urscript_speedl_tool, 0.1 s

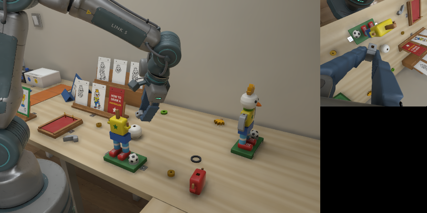R -66 379 755, -32 90 31, -19 -38 90, 19. Camera 1329, -1 43 90, 100 3 0

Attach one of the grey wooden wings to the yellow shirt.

speedl(in_tool([0.046, -0.012, -0.008, -0.12, 0.25, 0.68]), a=5)
rq_move(226)
